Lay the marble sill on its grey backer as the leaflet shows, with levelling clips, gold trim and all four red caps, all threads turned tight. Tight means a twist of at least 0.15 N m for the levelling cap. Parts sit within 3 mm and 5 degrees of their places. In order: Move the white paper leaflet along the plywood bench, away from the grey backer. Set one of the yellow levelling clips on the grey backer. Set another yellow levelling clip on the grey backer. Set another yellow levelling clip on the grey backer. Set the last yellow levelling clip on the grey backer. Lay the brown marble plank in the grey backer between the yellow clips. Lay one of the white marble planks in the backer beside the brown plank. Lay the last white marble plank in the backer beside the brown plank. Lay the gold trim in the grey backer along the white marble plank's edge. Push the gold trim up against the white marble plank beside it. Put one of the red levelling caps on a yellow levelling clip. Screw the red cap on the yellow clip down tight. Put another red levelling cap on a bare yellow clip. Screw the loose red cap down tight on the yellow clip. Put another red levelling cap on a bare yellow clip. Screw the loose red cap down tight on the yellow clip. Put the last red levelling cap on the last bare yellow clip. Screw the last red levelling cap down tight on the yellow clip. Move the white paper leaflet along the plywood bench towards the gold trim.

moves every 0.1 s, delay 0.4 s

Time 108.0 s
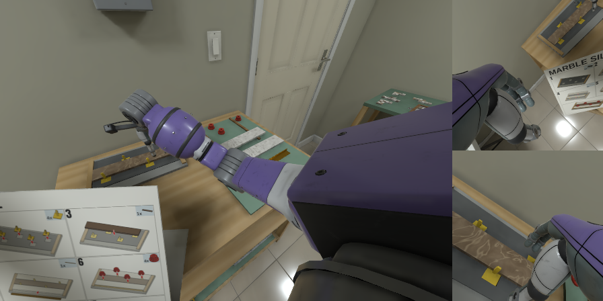C543 R433591354500600501446499584074t515502624i524591626m506591625r490540566e510577312 L368508242515591460532458415030t515476625i523431625m506431625r490460566e408495197 E451541

R563503509
R562503509499498500500e553501490
R563503509
R562503508500499500500
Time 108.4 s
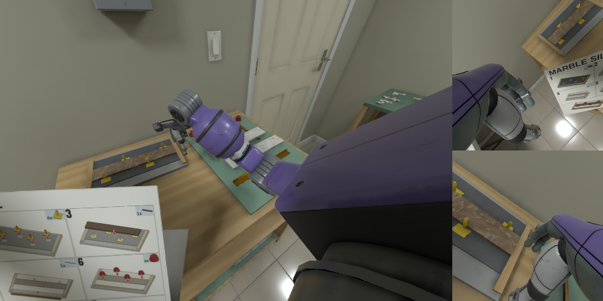C543 R460592358499600501445499583074t515502624i524591626m506591625r490540566e534582314 L368508242515591460532458415030t515476625i523431625m506431625r490460566e408495198 E451541

R562503508500499500500
R562503508500499499500
R562502509500499499500e531500477
R559502509500499500500
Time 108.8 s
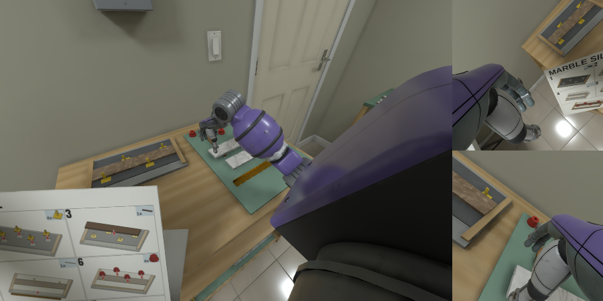C543 R487594363499600501443499582074t515502624i524591626m506591625r490540566e558583310 L368508242515591460532458415030t515476625i523431625m506431625r490460566e408495198 E451541

R552503507500499500500
R540502506
R523501503
hold
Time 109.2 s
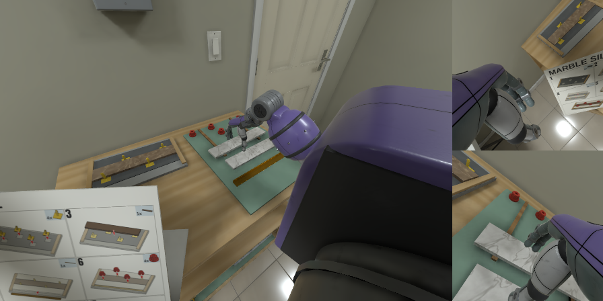C543 R513595367499600501441498581074t515502624i524591626m506591625r490540566e576582302 L368508242515591460532458415030t515476625i523431625m506431625r490460566e408495198 E451541

hold
hold
hold
hold
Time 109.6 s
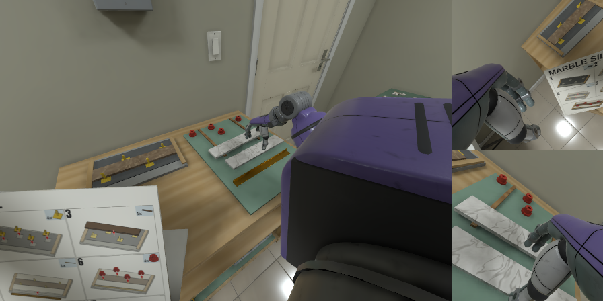C543 R531595369498600502440498580074t515502624i524591626m506591625r490540566e582582295 L368508242515591460532458415030t515476625i523431625m506431625r490460566e408495198 E451541

R503510503500499500500
R506520506
R506524505
R504521504500500499500
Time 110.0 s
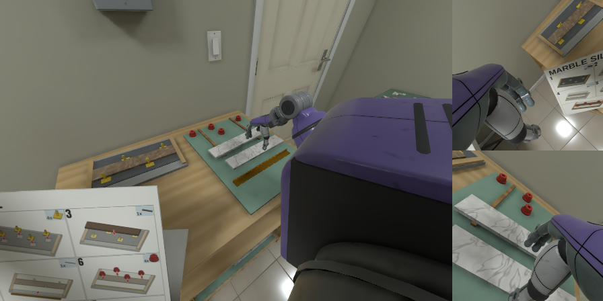C543 R531595369499600501440498580074t515502624i524591626m506591625r490540566e582582295 L368508242515591460532458415030t515476625i523431625m506431625r490460566e408495197 E451541

R502518502
R501515501
R500509500
hold
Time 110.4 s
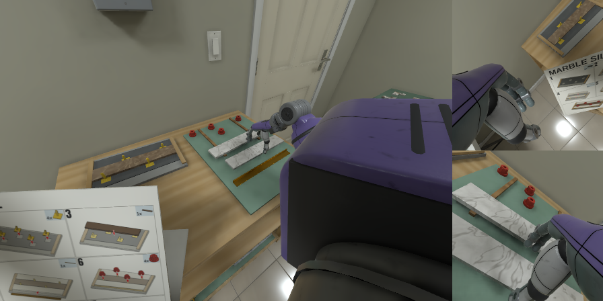C543 R533603371499600501440498580074t515502624i524591626m506591625r490540566e582584293 L368508242515591460532458415030t515476625i523431625m506431625r490460566e408495197 E451541

hold
Rt500503500i500498500m500497500
Rt500505500i500496500m500495500
Ri500495500m500495500
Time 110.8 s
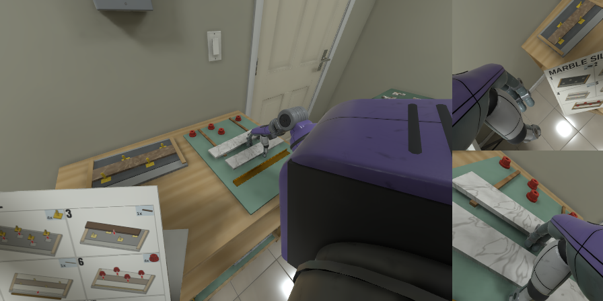C543 R533608372500600501440499580074t515502624i524591626m506591625r490540566e582585292 L368508242515591460532458415030t515476625i523431625m506431625r490460566e408495198 E451541

Rt500506500i500495500m500495500
Ri500495500m500495500
Rt500506500i500495500m500495500
Rt500506500i500495500m500495500
Rt500506500i500495500m500499500
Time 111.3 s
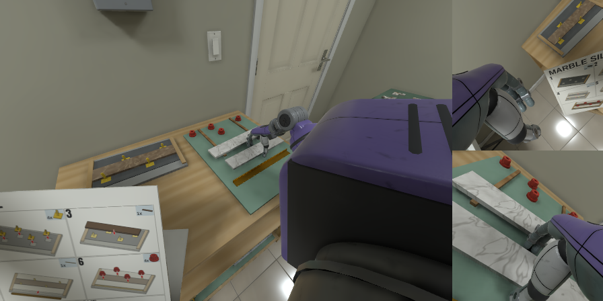C543 R533608372500600501440499580068t515504624i524587625m506587625r490540566e582585292 L368508242515591460532458415030t515476625i523431625m506431625r490460566e408495198 E451541

Rt500506500i500495500m500501500
Rt500506500i499500500
Rt500506500
Rt500501500i500499500
R500502500t501513499i500493499m500494499r500500499
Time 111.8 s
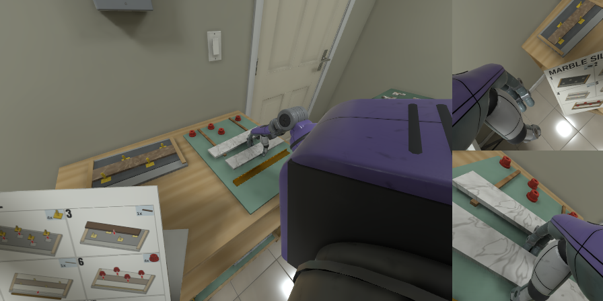C543 R533608372500600501440499580059t515507624i524581626m506581625r490540566e582585292 L368508242515591460532458415030t515476625i523431625m506431625r490460566e408495198 E451541

Rt502525497i499486498m500488498r500500497
R500501500t503535493i498483497m499484496
R500497500500500501500m499487497r500500497
R500492500t503535492i499482497m499485497r500500497
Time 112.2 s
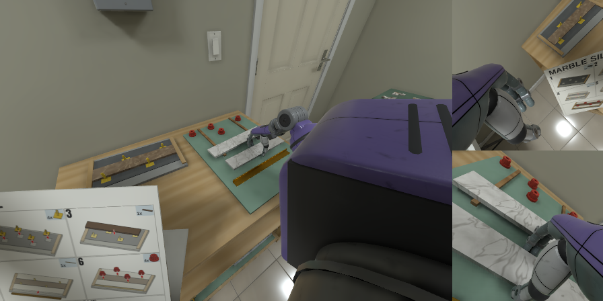C543 R533608372500600501440499580057t515510624i523581626m506583625r490540566e582585292 L368508242515591460532458415030t515476625i523431625m506431625r490460566e408495198 E451541

R500482500i499481497
R500474500m500485496r500500497
R500470500r500501497
R500473500
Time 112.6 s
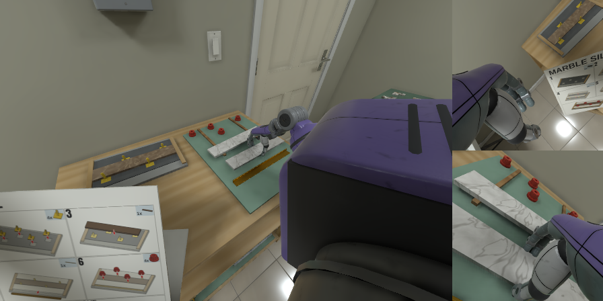C543 R533608371500600500440499580052t514512624i523579625m506579625r490540563e582585292 L368508242515591460532458415030t515476625i523431625m506431625r490460566e408495198 E451541

R499482500
Rr500501498
hold
hold
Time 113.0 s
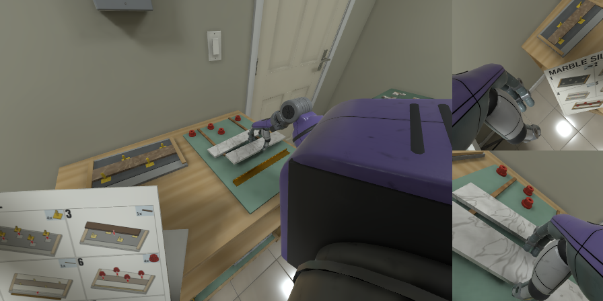C543 R533599371499600501440499580052t515512624i524579625m506579625r490541559e583582295 L368508242515591460532458415030t515476625i523431625m506431625r490460566e408495197 E451541

R486498496r500501499
R469497491500501500500
R455496486e485505509
R448496483500501501500e481505512
